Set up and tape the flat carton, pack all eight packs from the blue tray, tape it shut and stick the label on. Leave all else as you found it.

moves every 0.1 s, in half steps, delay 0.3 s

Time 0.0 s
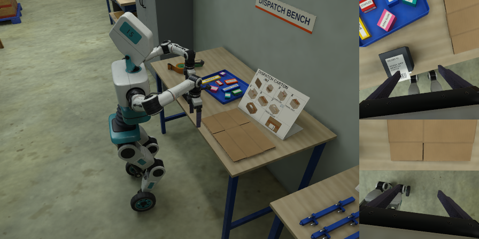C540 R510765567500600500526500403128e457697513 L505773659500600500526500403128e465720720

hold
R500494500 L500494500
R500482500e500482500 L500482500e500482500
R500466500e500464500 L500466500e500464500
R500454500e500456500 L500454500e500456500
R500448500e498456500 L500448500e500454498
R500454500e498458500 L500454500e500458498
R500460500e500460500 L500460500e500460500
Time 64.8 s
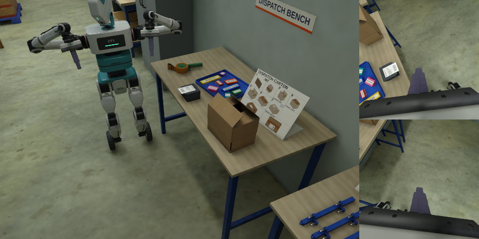C540 R322722653523591465416500445000e242696691 L439722692502591458400500494000e483701766

B500500520
L502500502500498500500 B500500533
R502498502 B500500545
B500500556
R502500500 B499500564
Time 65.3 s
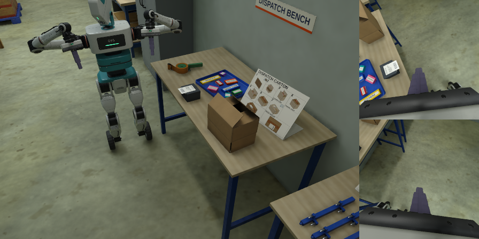C540 R325723653524591465418500443000e244696689 L441722696504591458400500492000e483701771

R502500500500498500500 L500500502 B499500569
B500500572
B500500573
B500500571
B500500567
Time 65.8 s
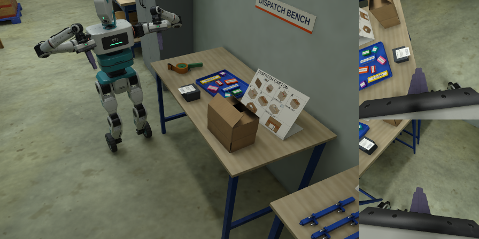C540 R353722652531591472433500426000e265696669 L457722719513591460405500469000e480701801

B500500560
B500500552
B500500541
L500500498 B500500529
R498500500 B500500516
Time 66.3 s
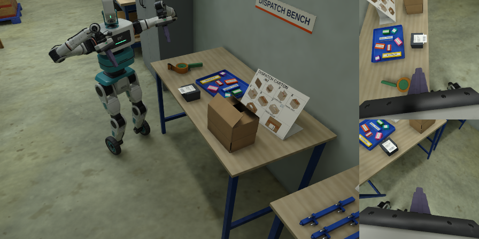C540 R386722658538591481455500411000e297696651 L468722750523590464416500445000e469701835

R496500499 L499500496 B503500505
R498500498500502500500 B512500500
B526500499
B540500500
B550500501
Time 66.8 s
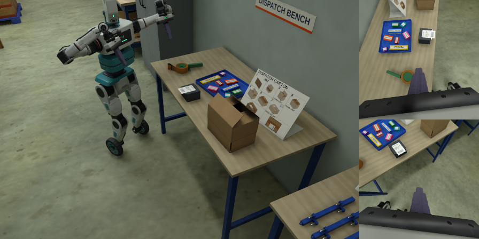C540 R397722662539591485464500407000e309696646 L470722761527590467422500437000e463701846

B557500501
B559500500
B557500500
B551500501
B541500501
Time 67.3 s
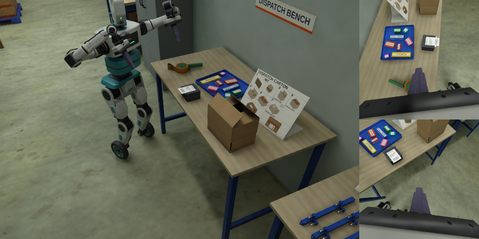C540 R415722649539591484463500407000e327696633 L488722748527591467422500437000e482701833

B529500500
B516500500
hold
hold
hold
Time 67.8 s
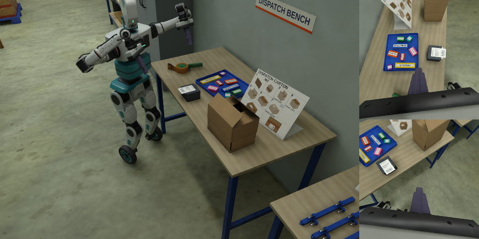C540 R436723633539591485463500407000e348696618 L510723732526591467422500437000e502701818

hold
hold
hold
hold
L504536536507484519510
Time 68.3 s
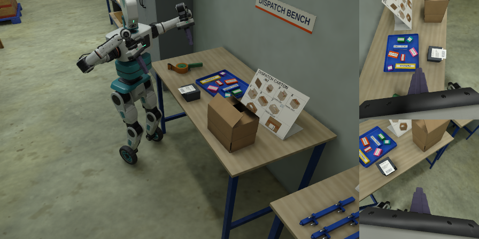C540 R437722633539591485463500407000e349696617 L510722732527591467422500437000e503701817

L509572571514470538517
L511584585515466544500
L509582584515464546525
L507578582517464546500
L509578580517464544508
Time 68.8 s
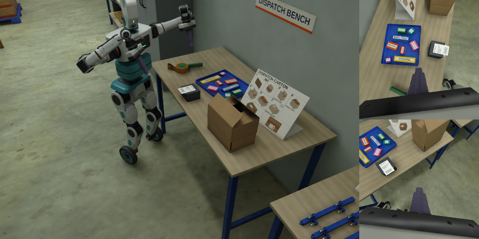C540 R437722633539591485463500407000e349696617 L511730739517595474430493429001e502704821

L509576580517464544500
L509576582517466544509
L509576580515466544500
L508574578515464544508
L508572576517464542500
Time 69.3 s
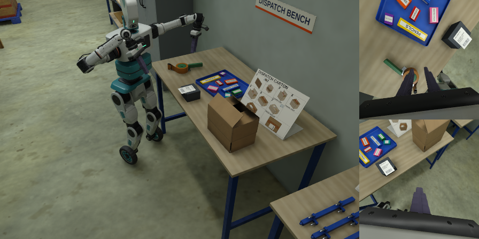C540 R437722633539591485463500407000e349696617 L513752762480597489465482408034e496713833

L510572575517466542509
L510572575517466544500
L511566567516468540500
L507540541510480523500
hold
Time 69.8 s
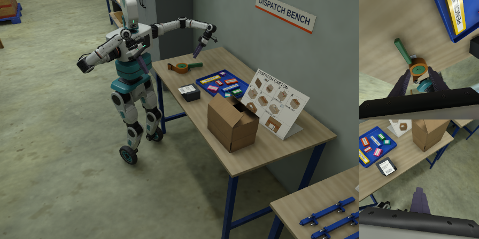C540 R437722633539591485463500407000e349696617 L516773784444582489505490401060e494719837

L500500500
L502500498502502498500
hold
hold
L489532496500504500500e502502498
